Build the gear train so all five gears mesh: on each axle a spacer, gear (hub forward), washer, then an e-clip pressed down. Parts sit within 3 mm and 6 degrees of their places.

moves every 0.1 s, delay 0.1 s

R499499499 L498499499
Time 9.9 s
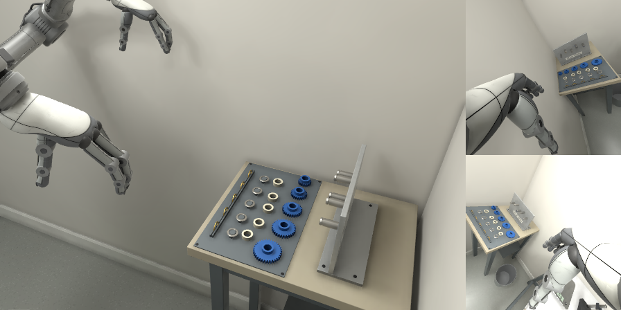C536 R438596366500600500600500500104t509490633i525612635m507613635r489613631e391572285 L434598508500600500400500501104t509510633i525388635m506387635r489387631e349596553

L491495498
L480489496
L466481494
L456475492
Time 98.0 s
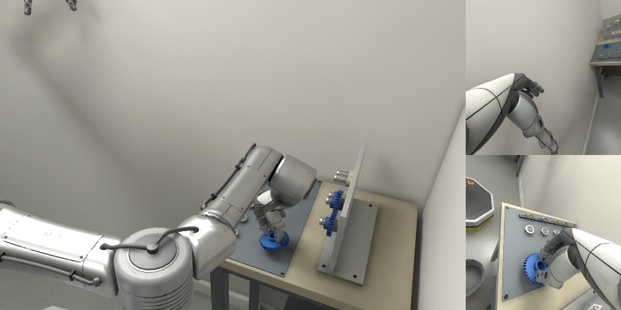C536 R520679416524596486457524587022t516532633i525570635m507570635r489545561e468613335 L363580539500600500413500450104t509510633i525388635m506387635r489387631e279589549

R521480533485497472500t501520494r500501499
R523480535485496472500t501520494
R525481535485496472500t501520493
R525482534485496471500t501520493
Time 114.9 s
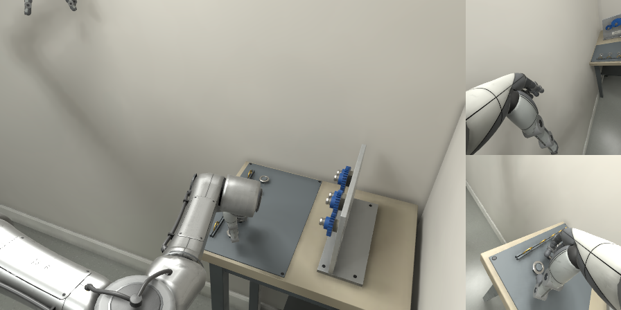C536 R494686425500600500498500600026t515522622i517580623m506547580r489544571e461624321 L363580539500600500413500450104t509510633i525388635m506387635r489387631e279589549

R499509499500499500500t502510500i501490501
R499506499t501505500i500495500
R499503499t501505500i501495500
Rt500502499i500497499
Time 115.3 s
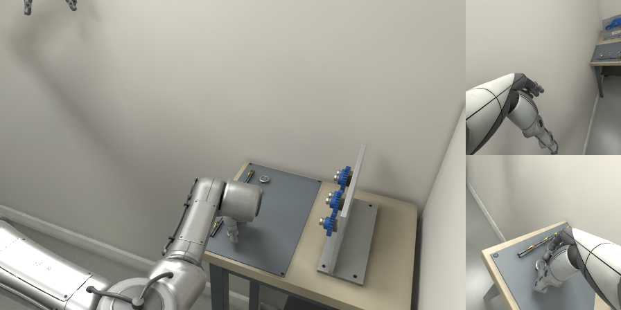C536 R494690426500600500497500600011t517532622i518571624m506547580r489544571e461626321 L363580539500600500413500450104t509510633i525388635m506387635r489387631e279589549

Rt501505499i501494498m500500498r500500498
Rm500500497r500500497
Rt501506499i501493498m500500497r500500497
Rt501507498i501493497m500500497r500500497
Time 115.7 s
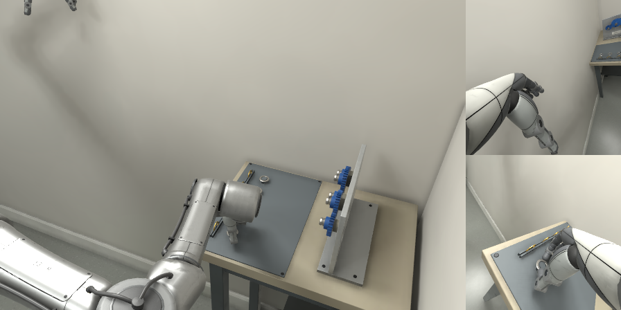C536 R494690426500600500497500600010t517532622i518570624m506547578r489544570e461626321 L363580539500600500413500450104t509510633i525388635m506387635r489387631e279589549

Ri501492497m500500497r500500497
Rt501508498i501491497m500500497r500500497
R499499499t501509497m500500497r500501497
R499495499t501510497i502490496m500500497
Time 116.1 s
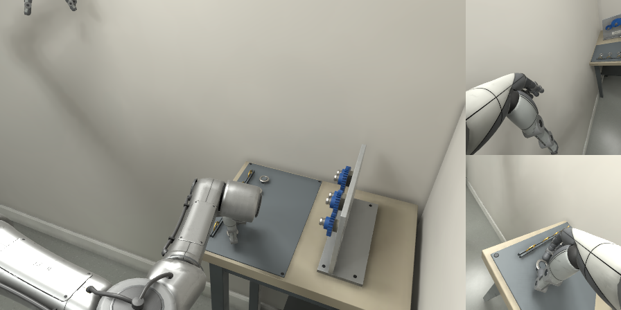C536 R494690425500600500497500600010t517532622i518570624m507547574r489544566e461626321 L363580539500600500413500450104t509510633i525388635m506387635r489387631e279589549

R500491499500500499500t501511497i502489496m500500497r500501498
R502487499498500494500t501511497i502488495m500501497r500501498
R505485498495501488500t501511496r500501498e502487501
R510483497491501481500e503486503
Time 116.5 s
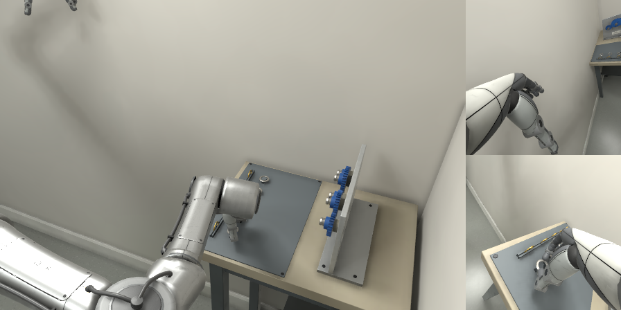C536 R494687425503600499497501600010t517532623i518570624m507547570r489545563e461625321 L363580539500600500413500450104t509510633i525388635m506387635r489387631e279589549

R515481496489500475500t501511496m500501498r500501498e503490504
R521481495488500473500
R526481493488501472500
R530482491488501472500
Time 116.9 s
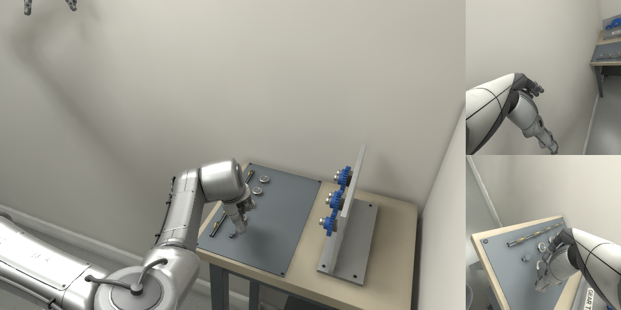C536 R502680423533593485501516599011t517532622i518570624m507549568r489546560e462620322 L363580539500600500413500450104t509510633i525388635m506387635r489387631e279589549

R532483490488501472500
R535483489487500472500
R536484489487500472500
R535486489487501472500
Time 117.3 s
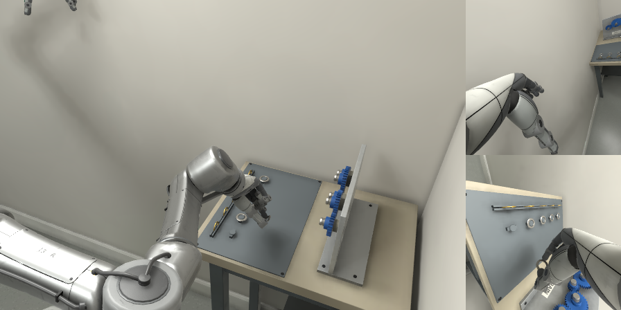C536 R516672419565570470511530595011t517532622i518570624m507549568r489547560e464621325 L363580539500600500413500450104t509510633i525388635m506387635r489387631e279589549

R534489489487501472500
R532491489487500472500
R529494490487500473500
R524497491489500476500
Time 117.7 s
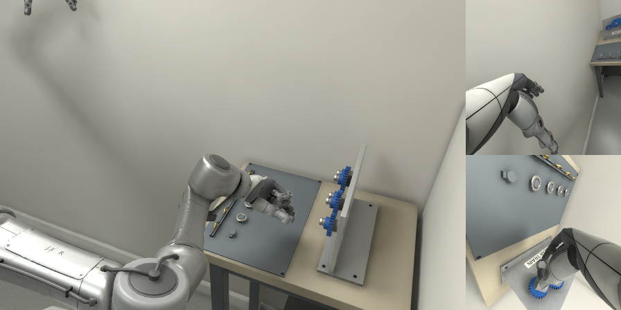C536 R531666414585535460525540588011t517532622i518569624m507549568r489547560e465625329 L363580540500600500413500450104t509510633i525388635m506387635r489387631e279589549

R518499492492500482500
R510500494495500490500
R504499497498500496500
Rt501511496
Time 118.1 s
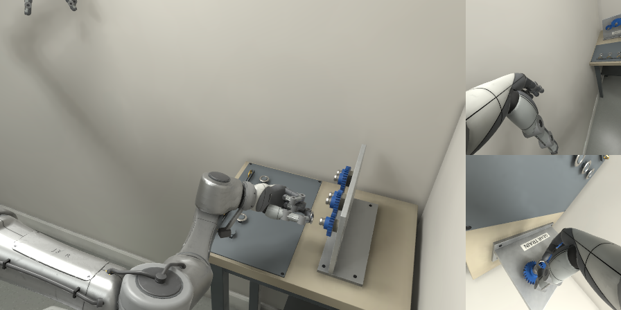C536 R539664411590508457536542583011t517532622i518570624m507549568r489547560e465630331 L363580539500600500413500450104t509510633i525388635m506387635r489387631e279589549

Rt501511496
Rt501511496
Rt501511496
R500500499t501511497
R500500499t501511497
R500500499t501511496
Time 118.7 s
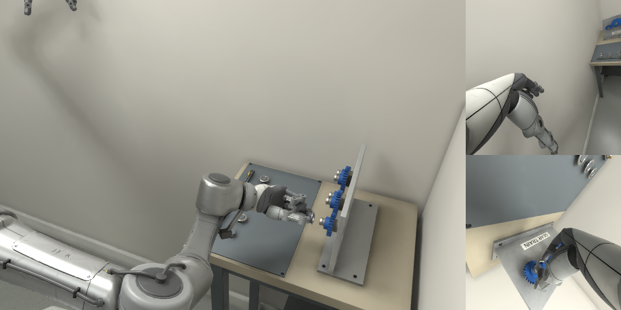C536 R540664411590507457536542583011t517532622i518570624m507549568r489547560e465630331 L363580539500600500413500450104t509510633i525388635m506387635r489387631e279589549

Rt501512496
Rt501512496
Rt501511496
R501499499501501502500t501511496
R503498497503502505500t501512496
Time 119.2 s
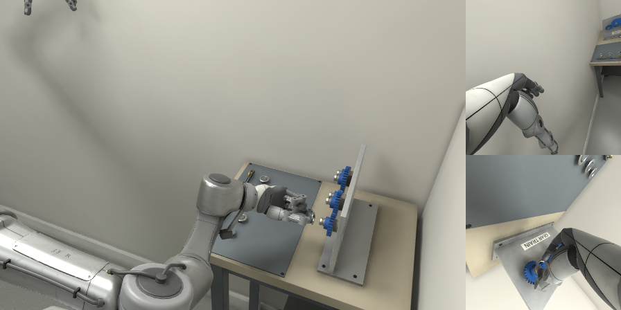C536 R540664411590507457536542583011t517532623i518569624m507549568r489547560e465630331 L363580539500600500413500450104t509510633i525388635m506387635r489387631e279589549

R505497496504502508500t501512496e502490501
R506497495504502509500t501511496
R507497496504502508500t501511496
R506499496t501511496
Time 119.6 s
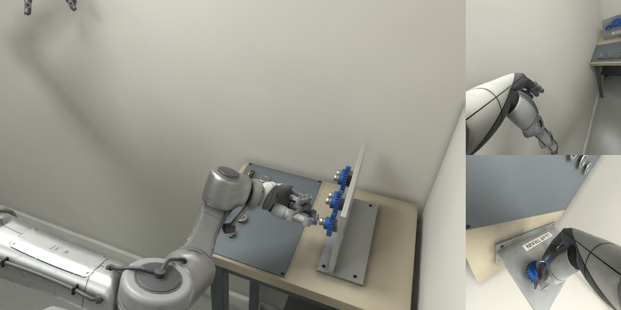C536 R542664410587519455534542584011t517532622i518569624m507549568r489547560e465627331 L363580539500600500413500450104t509510633i525388635m506387635r489387631e279589549

R505499497499500502500t501512496
R504499497495500502500t501512496
R504499497492500504500t501511496
R504499498490500505500t501511496
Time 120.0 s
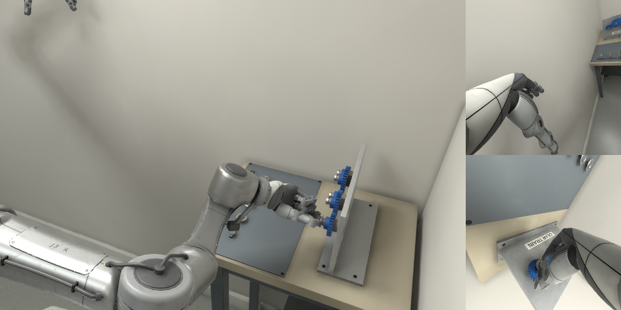C536 R544664409586521454533546582011t517532622i518569624m507549568r489547560e466625331 L363580539500600500413500450104t509510633i525388635m506387635r489387631e279589549

R503499498489500505500t501511496
R502499498490500504500t501512496
R501499499493500503500t501512496
R500499499t501511496
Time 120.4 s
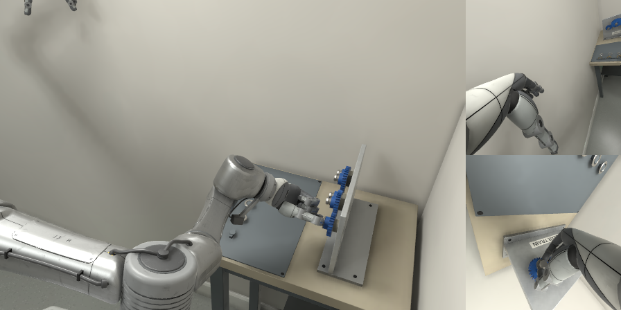C536 R546664409585520451529559575011t517532622i518569624m507549568r489547560e467622335 L363580540500600500413500450104t509510633i525388635m506387635r489387631e279589549

R500499499499500501500t501511496
Rt501511496
Rt501511497
Rt500506499i501494498
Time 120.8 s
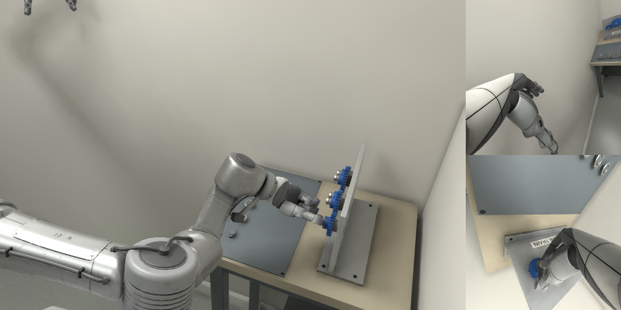C536 R546664409585520451529561574011t517532622i518569624m507549568r489547560e468621336 L363580539500600500413500450104t509510633i525388635m506387635r489387631e279589549

R500499498t500501500i500499500
R501500498t500499500i500501500
Ri500501500
Rt500498500i500502500
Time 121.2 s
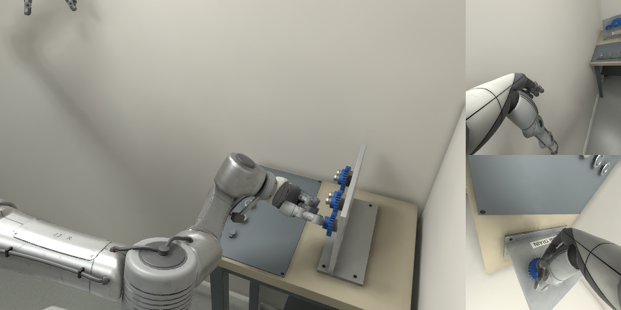C536 R546664409585520451529561574012t517532622i518570624m507549568r489547560e468621336 L363580540500600500413500450104t509510633i525388635m506387635r489387631e279589549

R499499499t500498500
R497499500t499493500i499506500m500500501r500500501
R493499502t498490500i499508499m500499506r500498505
R488499504502501502500i499508499m500498508r500497507
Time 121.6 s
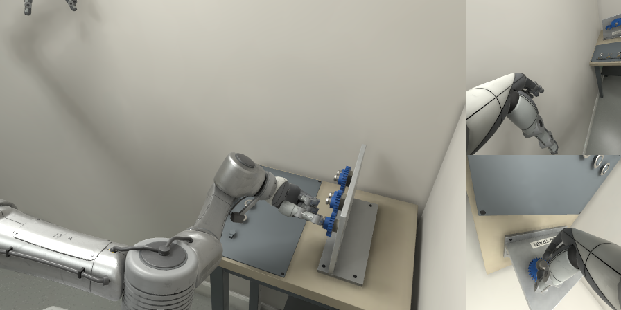C536 R545664409585520451529561574018t516527622i517575624m507549568r489546561e468621336 L363580539500600500413500450104t509510633i525388635m506387635r489387631e279589549

R484500507506502506500m500499508r500498507
R480501511511504512500m500500506r500499506
R477503514515505517500m500500504
R473505518517506520500
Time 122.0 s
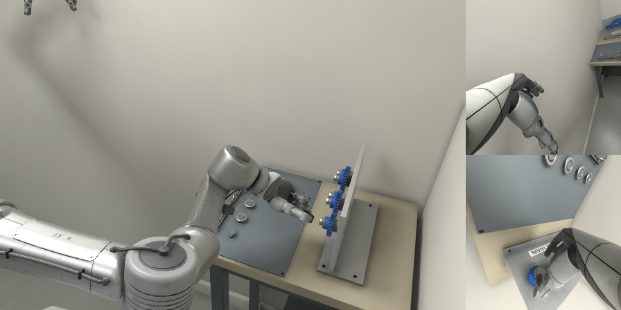C536 R538665413580534450525556579027t515521622i517581623m507547578r489543570e468621336 L363580539500600500413500450104t509510633i525388635m506387635r489387631e279589549

R469507520518507521500i500499500r500500501e501499504
R467509522518507521500e501500504
R466511522518506521500
R466513523519506521500
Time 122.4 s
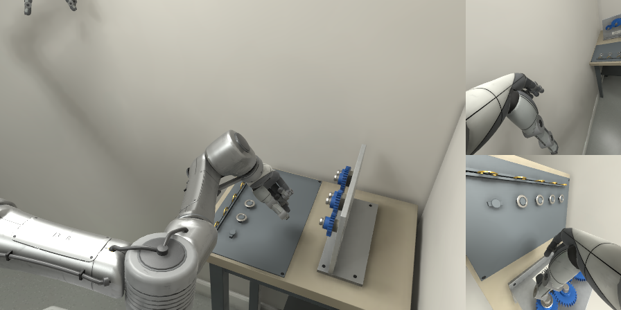C536 R525670422561566457518541589026t515521622i517580623m507547580r489543571e468621337 L363580540500600500413500450104t509510633i525388635m506387635r489387631e279589549

R466514522519507521500
R468516521518507521500
R470517520518506521500
R474516517519506521500
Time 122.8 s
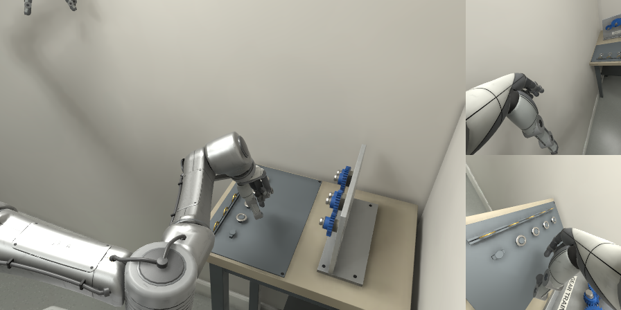C536 R511677432534590473518523596026t515521622i517580623m507547580r489543571e467625337 L363580539500600500413500450104t509510633i525388635m506387635r489387631e279589549

R478516513519506521500
R484515509517506519500
R490515506514505515500
R494511503509503510500
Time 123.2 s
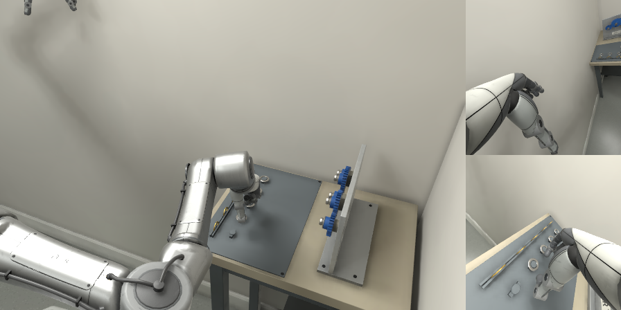C536 R501684438506600494522504597026t515521622i517580623m507547580r489543571e465633333 L363580539500600500413500450104t509510633i525388635m506387635r489387631e279589549

hold
hold
hold
hold
R499505499t500501500i500499500
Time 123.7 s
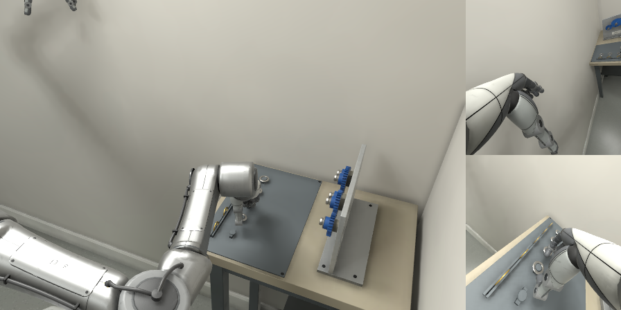C536 R500686439500600500524500597026t515521622i517580623m507547580r489543571e464636332 L363580540500600500413500450104t509510633i525388635m506387635r489387631e279589549

R499510499t501505500i501495500
R499511499501500501500t501508500i501492500
R499506499t502510500i501490500
R499502499t500504500i500496500
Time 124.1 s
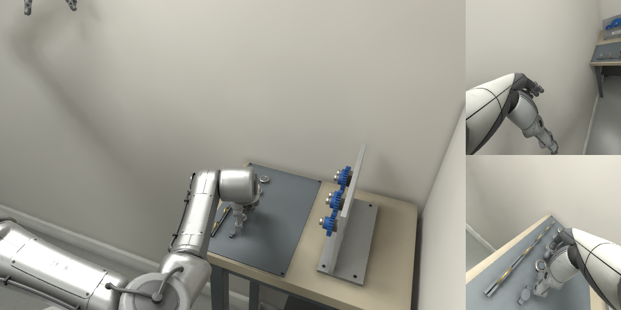C536 R500690439499600500524500597017t516527622i518573623m507547580r489543571e464637332 L363580540500600500413500450104t509510633i525388635m506387635r489387631e279589549

Rt500503499i500497499r500500499
Rt500504499i501495499m500500498r500500497
Ri501495499m500500497
Rm500500497r500500497
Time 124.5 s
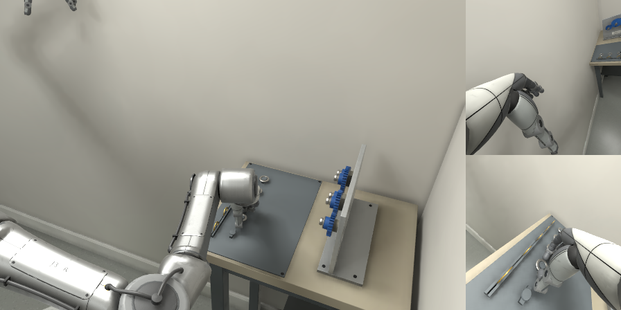C536 R500690439499600501524499597011t516531622i518569623m507547578r489543569e463638332 L363580539500600500413500450104t509510633i525388635m506387635r489387631e279589549

Rt500505499m500500497r500501498
Ri500495499m500500497r500501498
Rt500506498i500495498m500500497r500501498
Rt501507498i501494497m500501497r500501497
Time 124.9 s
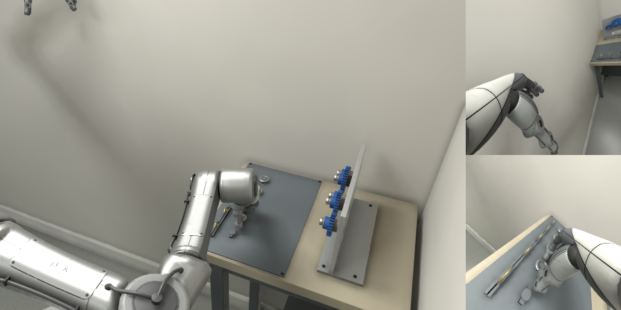C536 R500690439499600501524499597011t516531622i518569623m507547574r489544566e463638332 L363580539500600500413500450104t509510633i525388635m506387635r489387631e279589549

R500495499t501509498i502492497
R500490499499500499500t501510498m500501498r500501497
R501486499496499495500t501510498i501491497m500501498
R503485499492497491500t501510497i501489496m500500497r500501498
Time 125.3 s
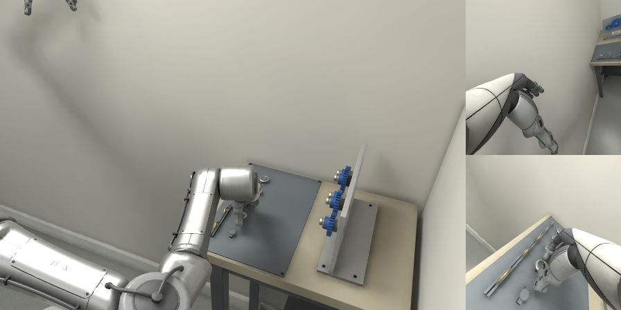C536 R500688439500600500524500597011t517532622i519569623m507548571r489546563e464637332 L363580539500600500413500450104t509510633i525388635m506387635r489387631e279589549

R507483498487494486500
R512481497484493482500t501509497i502490496m500500498r500501499e510478519
R517480496482492481500t501508497i502492496r500500499
R521480494482492480500t500507497i501493497
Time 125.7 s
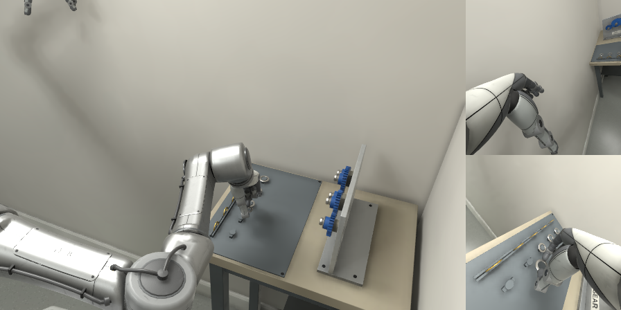C536 R505681438522596482517514597011t517532622i518569624m507548568r489547561e466631336 L363580540500600500413500450104t509510633i525388635m506387635r489387631e279589549

R524480492482492480500t501506498i501494498
R526480490482493480500t501507498i501493497
R528480490481493480500t501508498i501492497
R530481489481492480500t501510497i501491496
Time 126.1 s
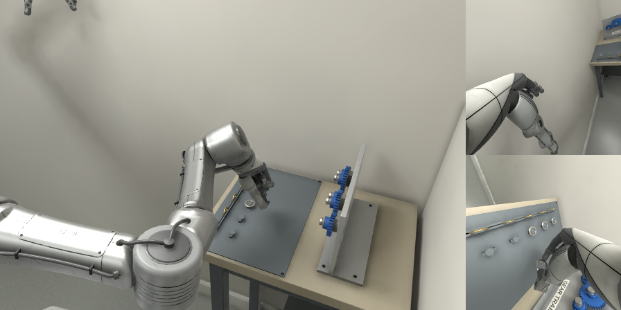C536 R516673434549579463514535593011t517532622i518569623m507548568r489546561e469623343 L363580540500600500413500450104t509510633i525388635m506387635r489387631e279589549

R531482489482492480500t501511497i502490496
R530484489482492480500t501511497i502490496
R529486488482492480500t501511497
R528488488482492480500t501511497
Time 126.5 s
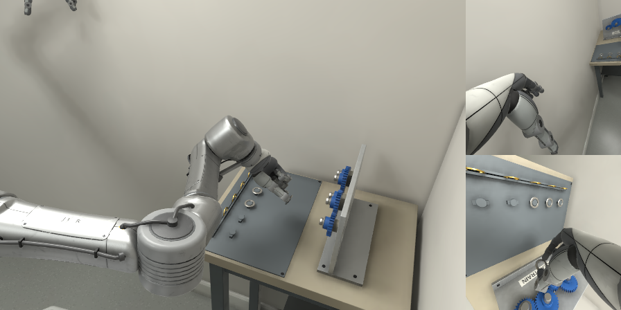C536 R530665429572551453516554583011t517532622i518569623m507548568r489546561e471619348 L363580540500600500413500450104t509510633i525388635m506387635r489387631e279589549

R527490489482492480500
R524493490482492481500
R520496490485493483500
R515497491489495487500e500501501
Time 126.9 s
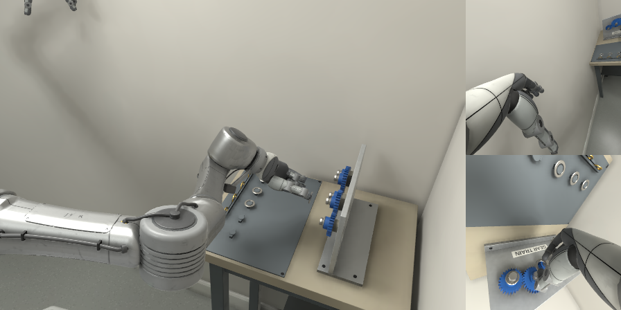C536 R542660425587517453524568569011t517532623i518569624m507548568r489546561e471618350 L363580540500600500413500450104t509510633i525388635m506387635r489387631e279589549

R508499494494497493500
Rt501509497i501491497
R500499499t501505498i501495498
R499499499500500500500t501504498
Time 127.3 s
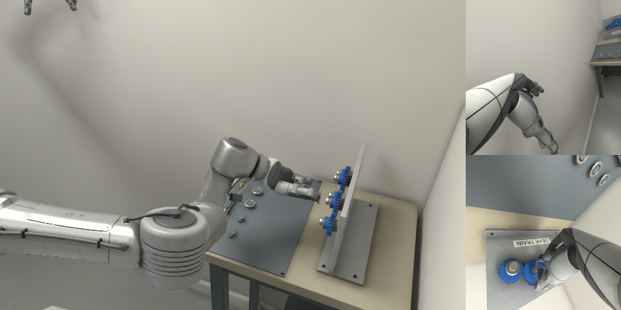C536 R545659424589506455528571565011t517532623i518569624m507548568r489546561e471618350 L363580539500600500413500450104t509510633i525388635m506387635r489387631e279589549

R500499499m500500501
R505499497502504504500i500496498r500500501
R511498495504507507500
R511498496503505506500t501505498
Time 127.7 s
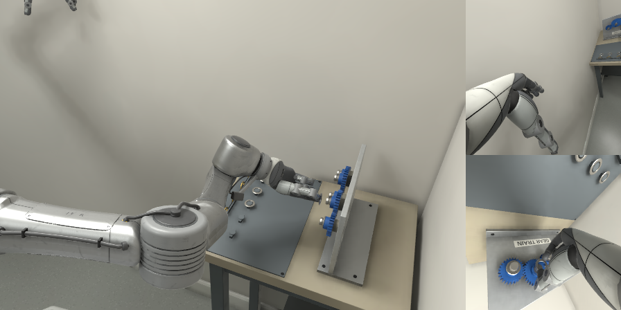C536 R547659423587509452528571565011t517531622i518569623m507548569r489546561e471618351 L363580539500600500413500450104t509510633i525388635m506387635r489387631e279589549

R507498497t501505499
R504499496497500502500
R504499496493500503500m500500501
R504500497490500504500
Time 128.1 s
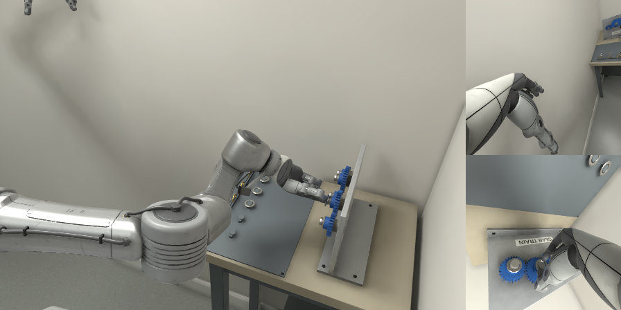C536 R550659422585513450526573563011t517532622i518569623m507548569r489546561e471617352 L363580539500600500413500450104t509510633i525388635m506387635r489387631e279589549

R504499498489500505500
R503499498490500505500
R501499498491500504500
Rt501506498i501494498m500500499
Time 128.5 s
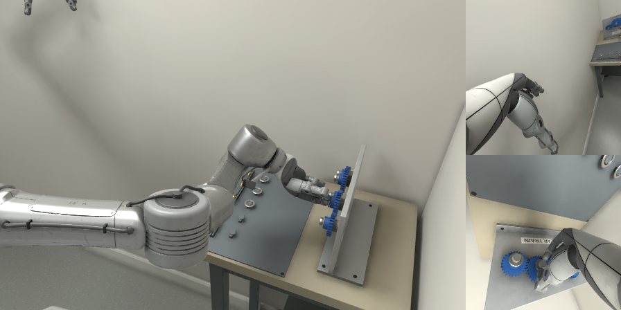C536 R551659421585511448521583552011t517532622i518569623m507548570r489546561e472615357 L363580540500600500413500450104t509510633i525388635m506387635r489387631e279589549

Rt501504499i501496499
hold
hold
R500499499500500500500t500502499i500498499
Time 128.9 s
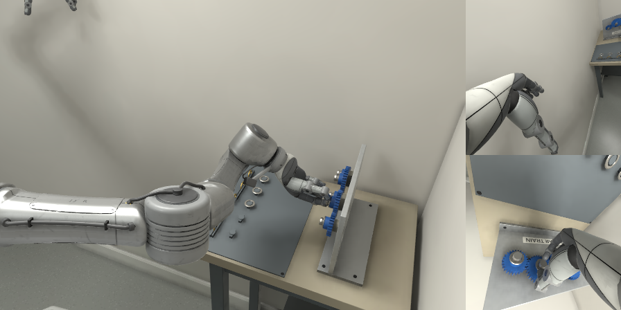C536 R551659421585510448520585549011t517532622i518570624m507548569r489546561e472615359 L363580540500600500413500450104t509510633i525388635m506387635r489387631e279589549

R501500499t500499500i499500500
Ri500501500
R500499498t500499500
R499499498t500499500i500502500
R498499499t500498500i500502500
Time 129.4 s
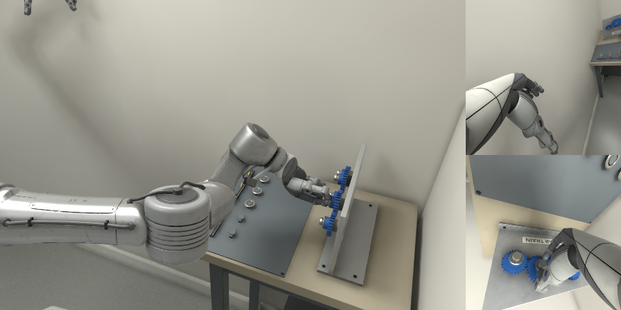C536 R552659421585510448520585549012t516531622i518570623m507548569r489546561e472615359 L363580540500600500413500450104t509510633i525388635m506387635r489387631e279589549

R494499501t499495500i499505500m500500501
R490499503501500501500t499492500i499508500m500499505r500498505
R486500506505502504500t499492500i499507500m500499508r500497507
R483501509509504509500t499495500m500499508r500498507
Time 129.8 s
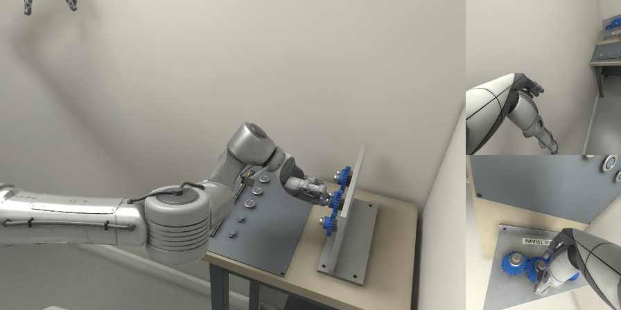C536 R550659422585511448520585549020t516526622i517576623m507548571r489546563e472615359 L363580540500600500413500450104t509510633i525388635m506387635r489387631e279589549

R479504513515506514500m500500505r500499504
R475506517519508518500m500500503r500500503e499498502
R472509519522509520500e500501502
R469511522522509521500m500500501e500503502
